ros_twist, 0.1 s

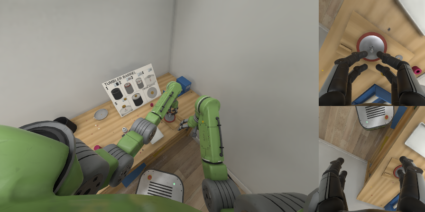R 400 -118 169, 0 0 -100, 18 98 0, 126, tips 18 -74 147, 18 74 147, -18 74 147, -18 -74 147. L 577 32 69, 0 0 -100, 4 100 0, 19, tips 18 18 147, 18 -18 146, -18 -18 146, -18 18 147. Base. Camera 105 16 768, 58 13 -80, 22 -98 0

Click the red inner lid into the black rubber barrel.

right_twist: {linear: {x: 0.000, y: 0.000, z: 0.000}, angular: {x: 0.00, y: 0.00, z: 0.00}}
right_gripper: {position: 0.126}
right_thumb: {thumb_x: 0.000, thumb_y: 0.000, thumb_z: 0.000}
right_index: {index_x: 0.000, index_y: 0.000, index_z: 0.000}
right_middle: {middle_x: 0.000, middle_y: 0.000, middle_z: 0.000}
right_ring: {ring_x: 0.000, ring_y: 0.000, ring_z: 0.000}
left_twist: {linear: {x: -0.005, y: -0.004, z: -0.081}, angular: {x: 0.00, y: 0.00, z: 0.00}}
left_gripper: {position: 0.020}
left_thumb: {thumb_x: 0.000, thumb_y: 0.000, thumb_z: 0.000}
left_index: {index_x: 0.000, index_y: 0.000, index_z: 0.000}
left_middle: {middle_x: 0.000, middle_y: 0.000, middle_z: 0.000}
left_ring: {ring_x: 0.000, ring_y: 0.000, ring_z: 0.000}
cmd_vel: {linear: {x: 0.000, y: 0.000}, angular: {z: 0.00}}
